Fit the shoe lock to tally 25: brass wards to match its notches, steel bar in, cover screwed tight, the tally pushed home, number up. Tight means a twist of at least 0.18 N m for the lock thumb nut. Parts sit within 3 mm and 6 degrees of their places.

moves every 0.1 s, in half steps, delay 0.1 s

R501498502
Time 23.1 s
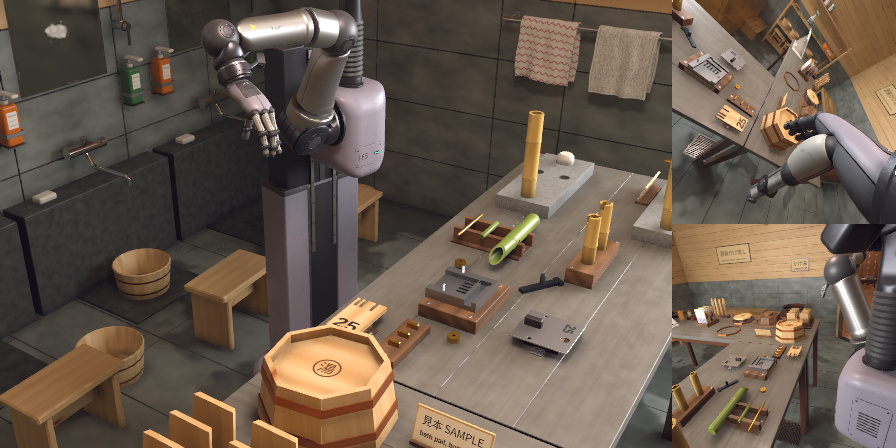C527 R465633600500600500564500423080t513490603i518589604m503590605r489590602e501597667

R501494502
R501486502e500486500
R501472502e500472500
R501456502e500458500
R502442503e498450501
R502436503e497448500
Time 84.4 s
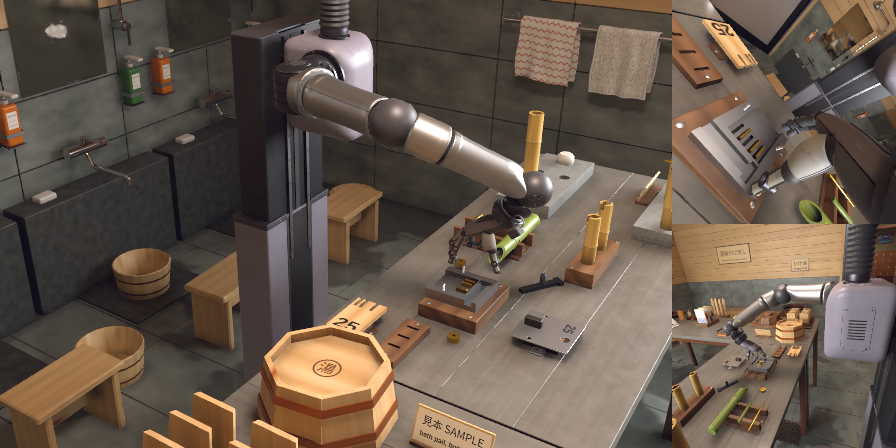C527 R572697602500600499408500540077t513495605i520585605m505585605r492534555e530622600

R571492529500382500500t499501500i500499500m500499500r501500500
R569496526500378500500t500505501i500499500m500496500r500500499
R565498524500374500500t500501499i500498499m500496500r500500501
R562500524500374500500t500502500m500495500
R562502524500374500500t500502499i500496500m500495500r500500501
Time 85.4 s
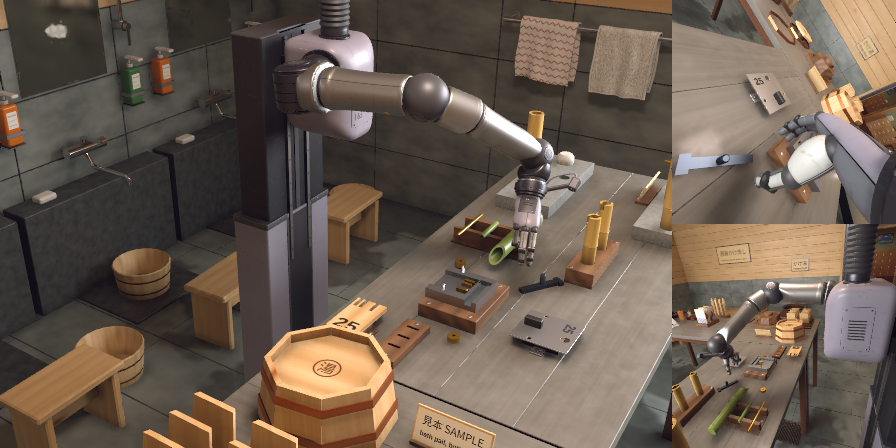C527 R601699611501600500483500401057t513504605i520573605m505573605r492534555e542616616

R540534518500432500500t500511500i500488500m500488500
R523528511500462500500t500511500i500488500m500488500
Rt500510500i500495500m500495500
Rt499500500i500499500m500499500
R498500501t500504499i500497499m500497499r500500499
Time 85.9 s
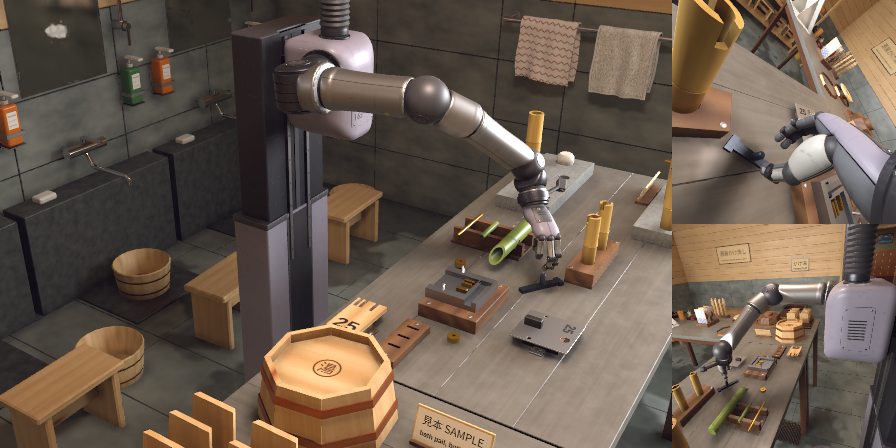C527 R608704614500600500523500403030t513516605i520559605m505559605r492534555e543618616

Rt500503500i500498500m500498500r500500501
Rt500504500i500499500m500498500r500500499
Rt500507499i500498500m500497499r500500499
Rt500502500i500499500m500499500r500500499
Ri500500501m500501500r500500501
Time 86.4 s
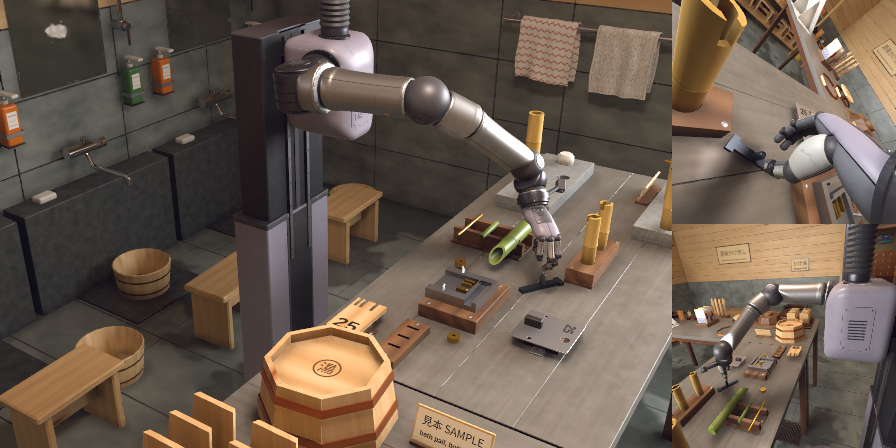C527 R608704614500600500523500403023t513521604i520557605m505557605r492534555e543618616

R499498498i500501500
Rt500499500
hold
hold
R500500503
R501512502
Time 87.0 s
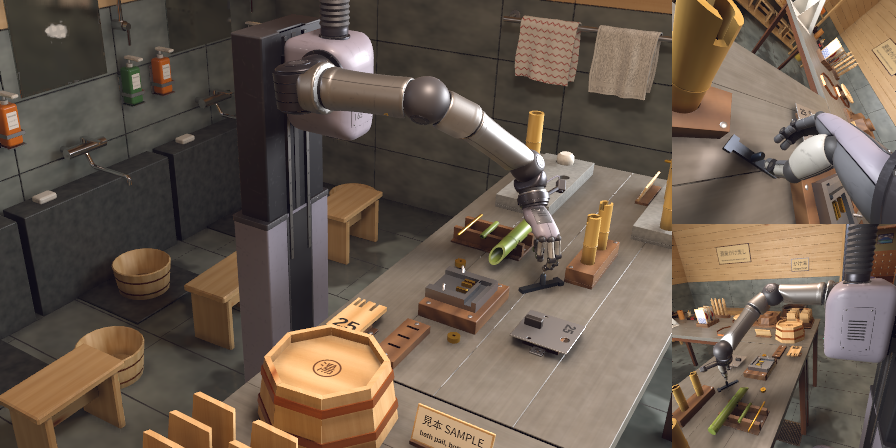C527 R608704613500600500523500403023t513522604i520557605m505558605r492534556e542618616

R502524503
R502532503
R501534502
R501532502
R500528500
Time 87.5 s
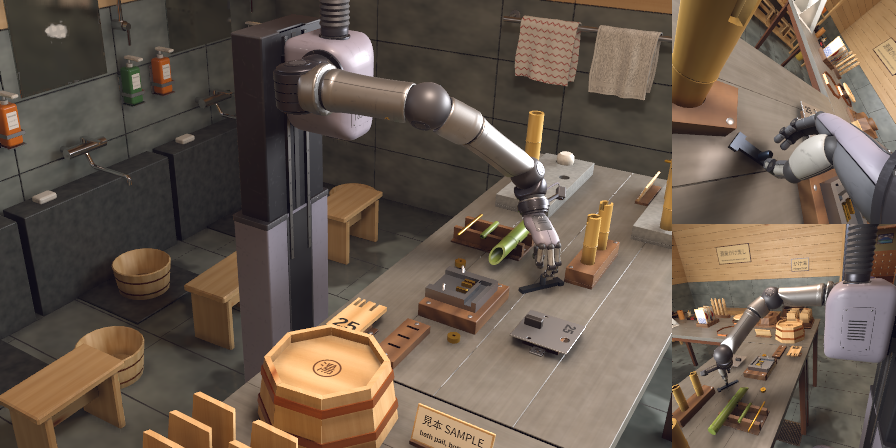C527 R608710614500600500523500403023t513522604i520557605m505558605r492534556e544623618

R500518503
hold
hold
R498500501t500504500i500497500m500496500
Rt500505500i500496500m500495500
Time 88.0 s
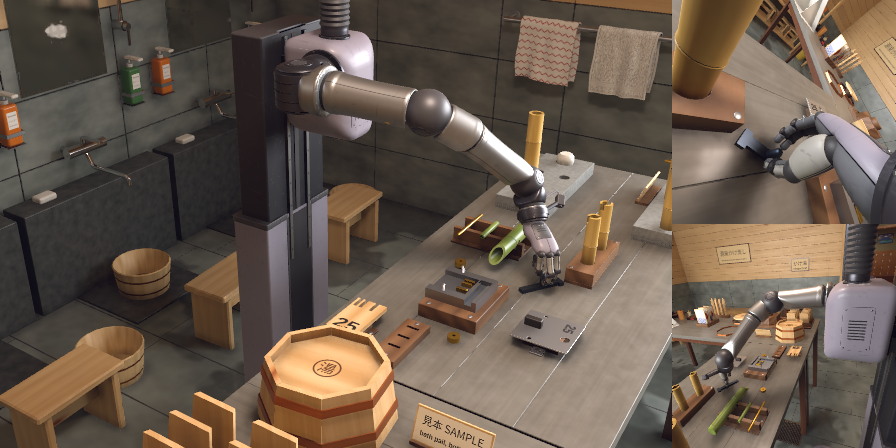C527 R608713614500600500523500403022t513522604i520557605m505557605r492534556e544625619

hold
Rt500504500i500496500m500495500
Rt500504500i500496500m500495500
Rt500504500i500496500m500495500
Rt500499500i500496500m500495500
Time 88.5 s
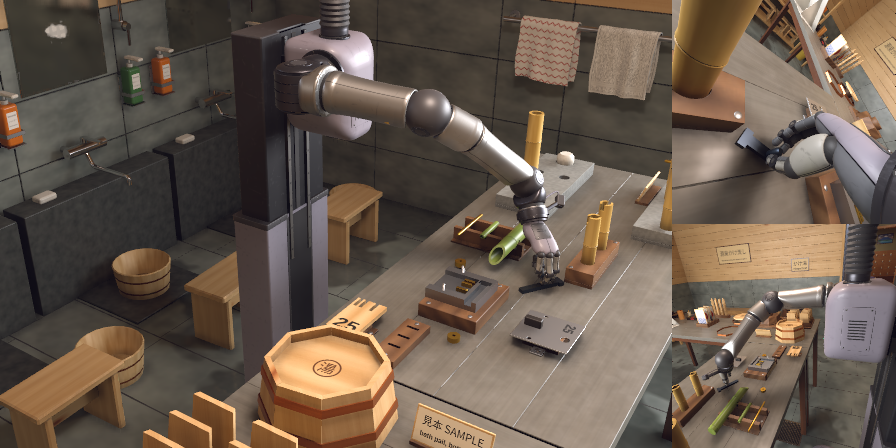C527 R608713614500600500523500403009t513528604i520550605m505549605r492534556e544625619

Ri500496500m500495500
Ri500496500m501500500
Ri500495500
Ri500495500
Rt500503499i500499499m500498499
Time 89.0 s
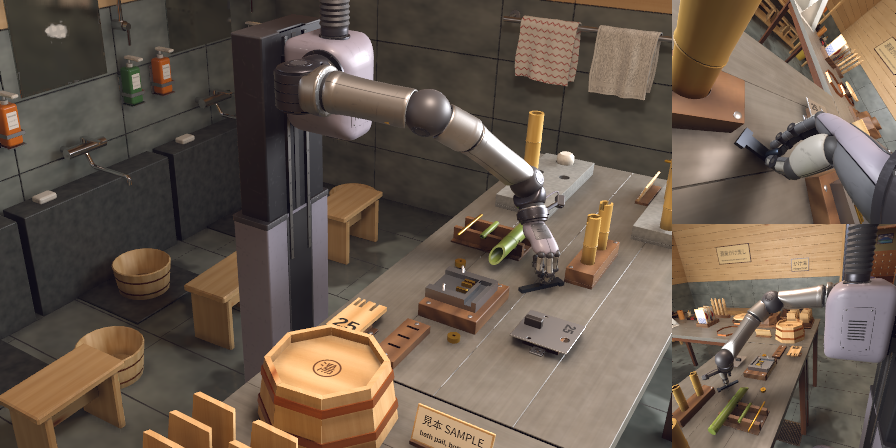C527 R608713614500600500523500403008t513526605i520545606m506548606r492534556e544625618

Rt500507498i499499498m499495498r500500498
Rt500506499i499500499m499496499
Rr500500497
Ri500498500
Rt501505498m500496498r500500498
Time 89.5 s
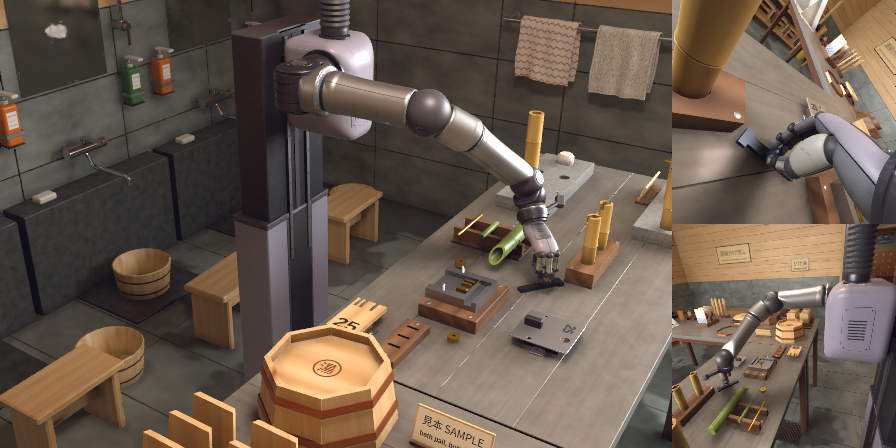C527 R608713614500600500523500403006t513528604i520545605m505547606r492534553e544625618

Rr500500498
Rt500506498i499497499r500500498
Rt500506499r500501498
hold
R498490501t500507499r500501499
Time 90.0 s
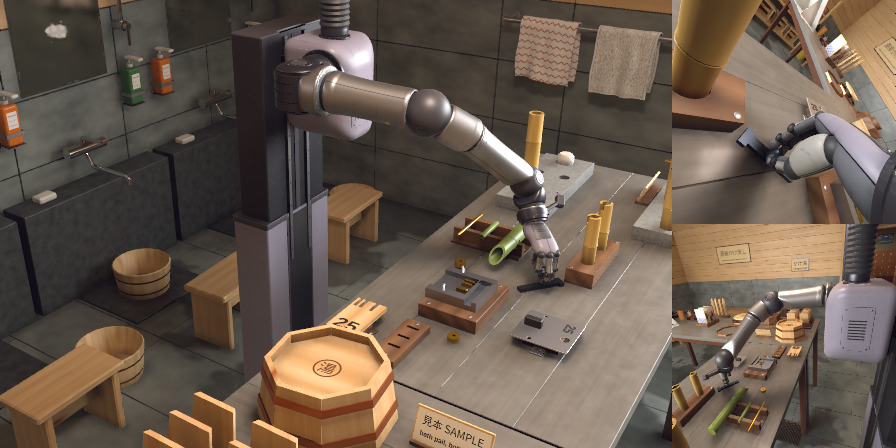C527 R608713614500600500523500403005t513527604i520544605m505546605r492535550e544625619

R498478501t500507498m500496499r500501499
R492462496499496498500
R480446490498490497500
R461436477496480495500t500507498m500495498r500500499
R436430460494468492500t500508498
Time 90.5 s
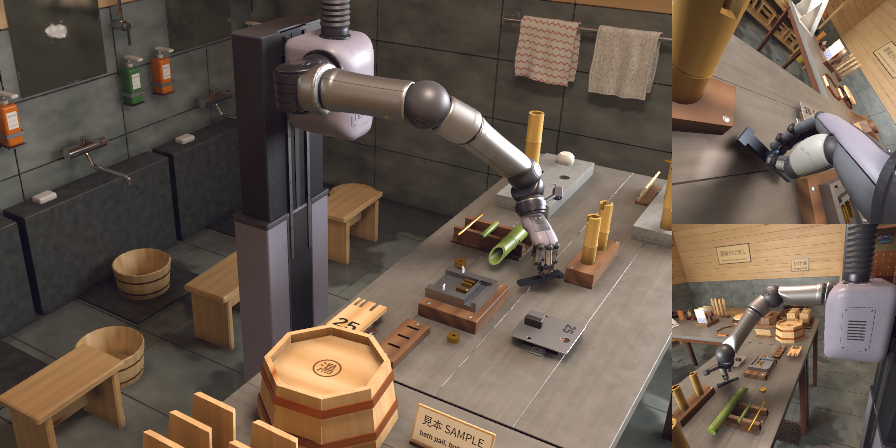C527 R606706612502600499528498404005t513528604i520545605m506546606r492536549e541617614

R410434445493458488500m499494497r500500498
R392442435493448483500e386412403
R381456434493444483500t500509497r500501499e364434399
R376468433495442484500
R383482440497448485500
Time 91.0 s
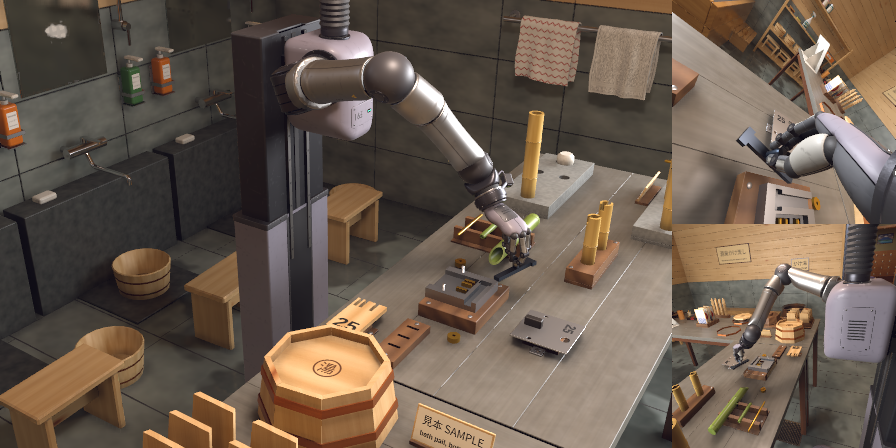C527 R587695599513599495556489418004t513528604i520545605m505546606r492536547e523602598

R395492446499458488500
R420506459498470491500
R447516472499482496500
R469518485499490498500
hold
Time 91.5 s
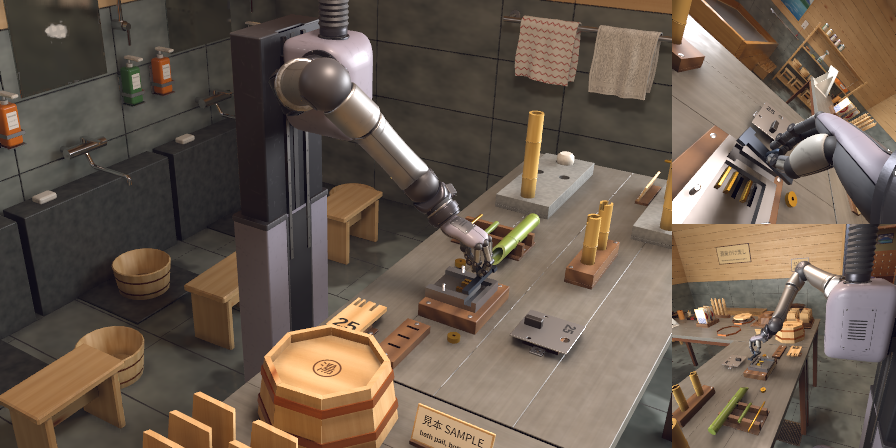C527 R568695588521598499574483435004t513528604i520545605m505546606r492536547e494602584

hold
hold
Rt499508498
hold
hold
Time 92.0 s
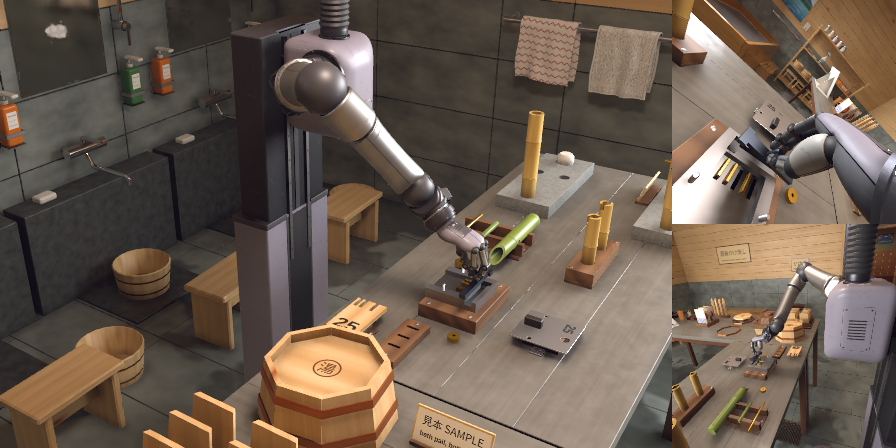C527 R568696588521598499575483436004t513528604i520545605m505546606r492536547e494602584

hold
R501498502
hold
R502498503
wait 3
R501504502500494497500
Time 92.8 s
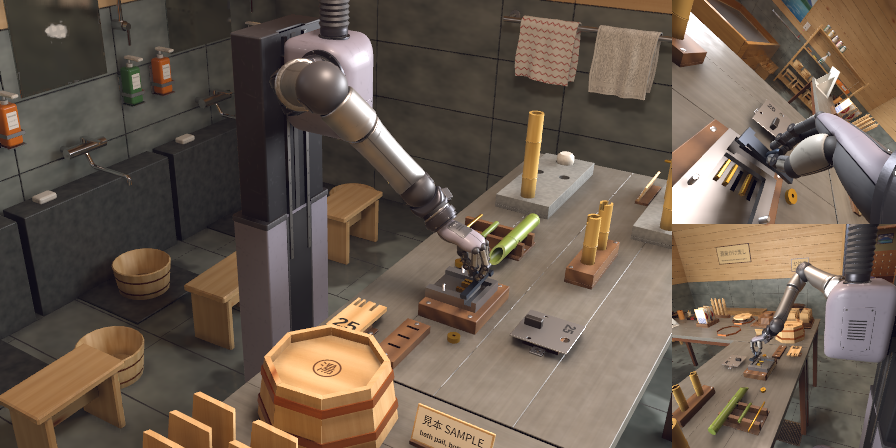C527 R568696588521598499575483436004t513528604i520545605m505546606r492536547e494602584

R503510500501490494500
R500514500
R498512501
R497508502501498502500
R498504504504498505500
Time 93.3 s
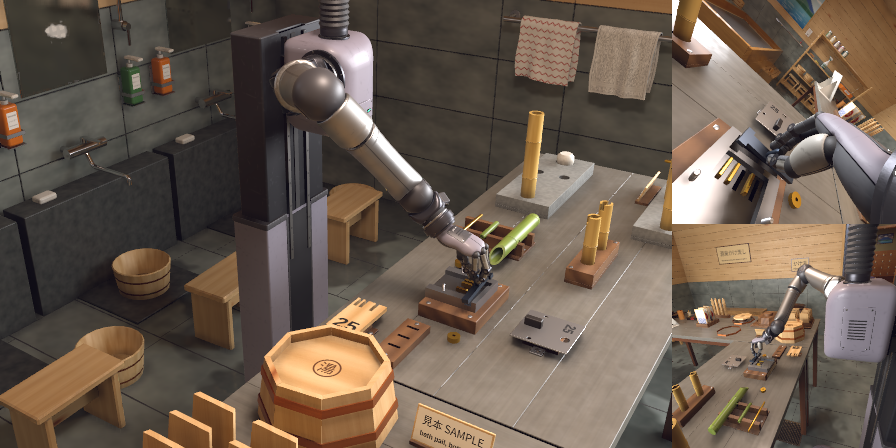C527 R568699588523597500577482439004t513528604i520545605m505546606r492536547e493605583

R501504502507498512500
R504504499510498517500
R508504497511498519500
R509504498510500517500
R507504500
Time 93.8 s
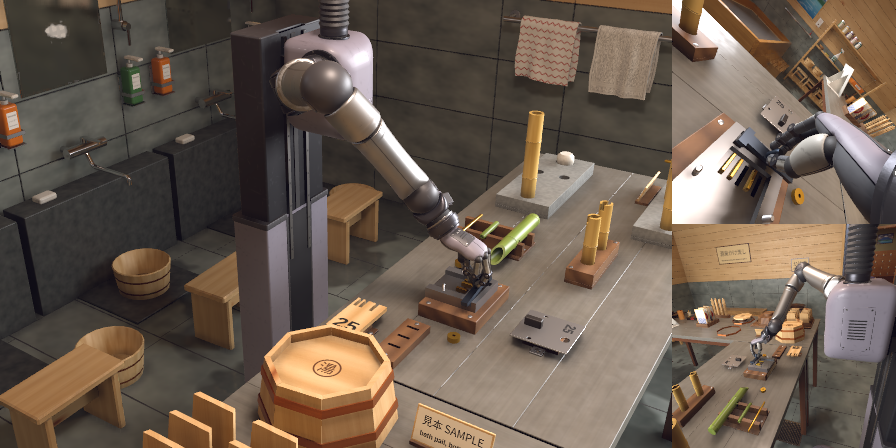C527 R568700588515599506579492439004t512528604i520545605m505546606r492536547e497601585

R504504502502500506500
R502504503496500505500
R501504504492500506500e515502504
R500502503491500504500e512502503
R500502503492500503500t498508497i500498499
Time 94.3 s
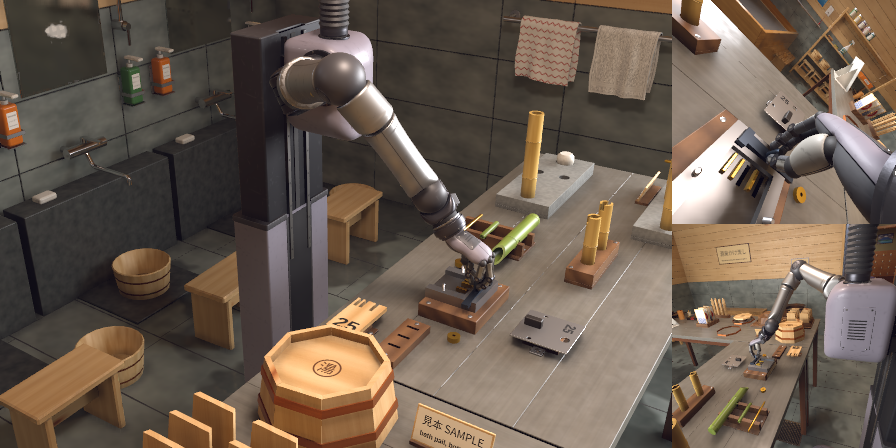C527 R569701588508599507579498439004t512528604i520545605m505546606r492536547e502599587

R500502503494500505500
R502502506492500506500
R503504508490500507500
R503504508490500507500
R502502506492500506500
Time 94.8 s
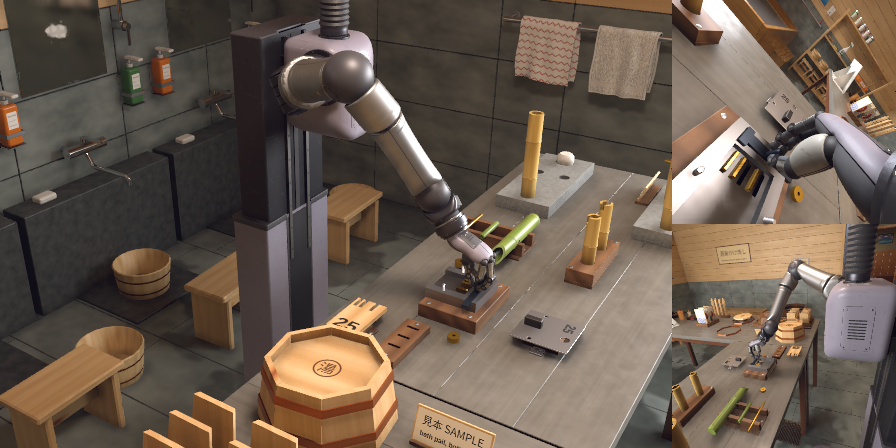C527 R569702588504600500580497439004t512528604i520544605m505546606r492536547e507598589

hold
hold
hold
Rt499506499i499499500
Rt500502499i500499500m500498499
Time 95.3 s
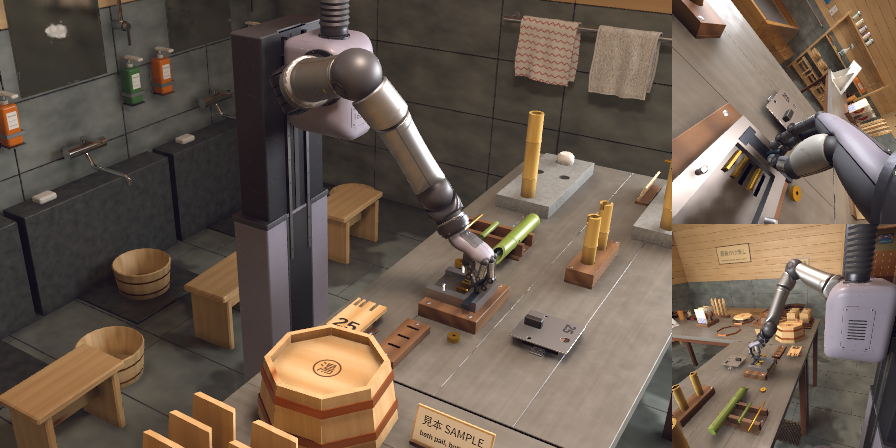C527 R569703588502600498580497439004t512528604i520544605m505546606r492536547e509598590

Rt500499500i500501500m500501500
Rt500498500i500502500m500502500
Rt500497500i500504500m500504500
Rt500496500i500505500m500505500
Rt500496500i500508500m500508500r500498504
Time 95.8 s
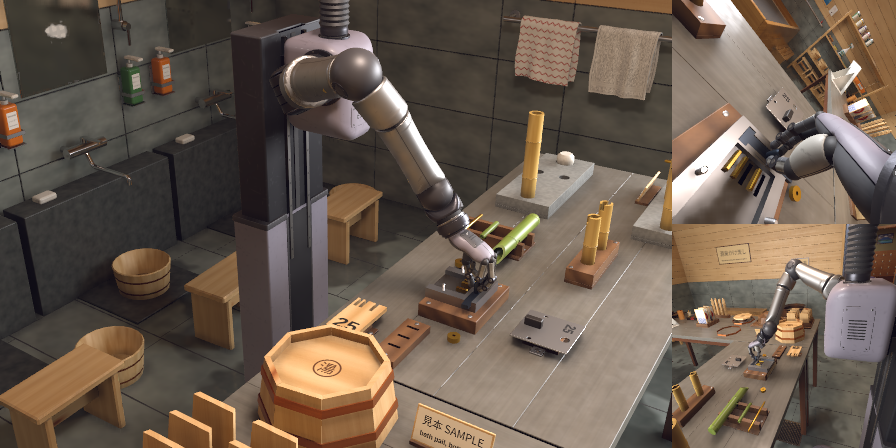C527 R569703588502600498580497439010t512525604i520547605m505549606r492536547e509598590

Rt500499500i500507500m500506500r500499504
Rr500499504
Rt501501500r500499504
Rr500499504
hold
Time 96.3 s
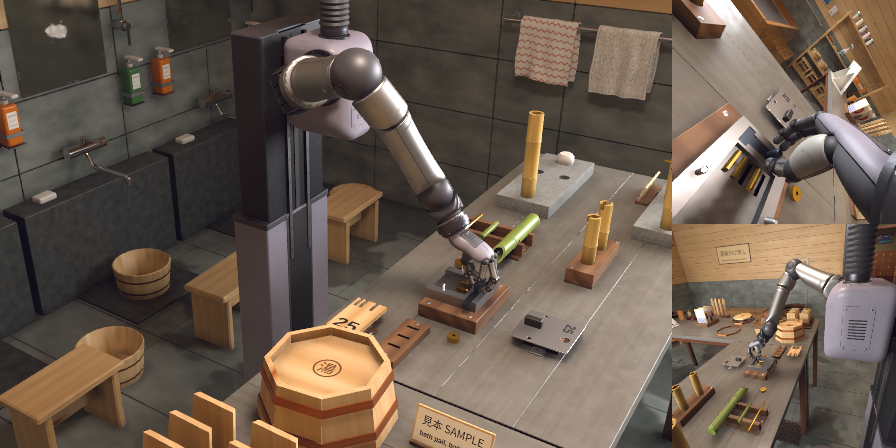C527 R569703588502600498580497440019t512523604i520555605m505556606r492535552e509598590

Rm500499499r500500502
hold
hold
R501486502t500498500i500503500m500502500
R504474499502506499500
R519468489503526498500t500498500
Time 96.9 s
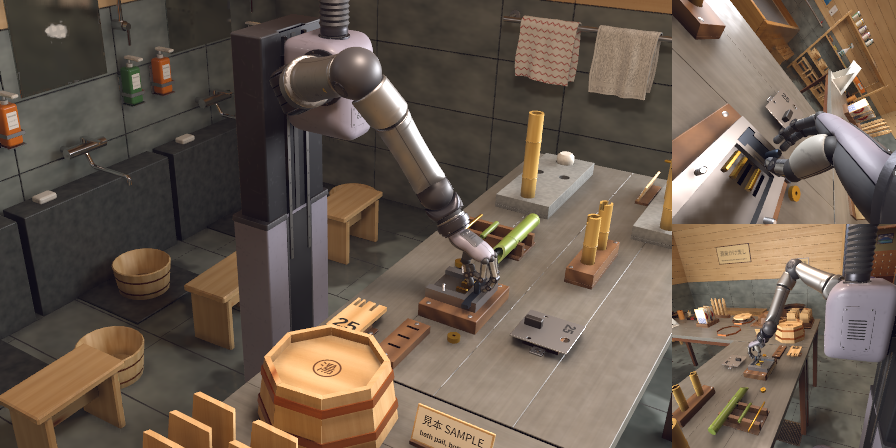C527 R570701588502600498579497439021t513522604i520557605m505556605r492534555e508597591

R537468473505554496500
R556478458507588492500e561500535
R568486450507614490500e575524537
R568498450508630487500
R564504452507634485500
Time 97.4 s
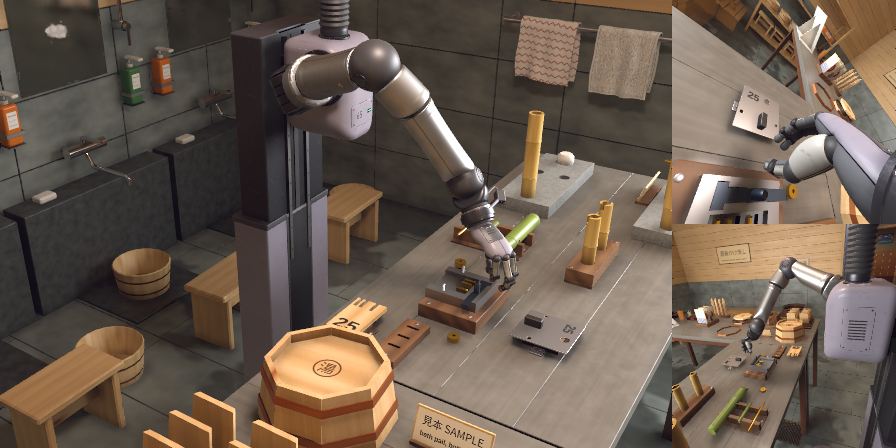C527 R581697579508600500527497404023t513521604i520558605m505557605r492534555e521598597

R561510458504628485500
R558514460499618486500
R551520468499596488500
R539526476498570491500
R524522485498542494500
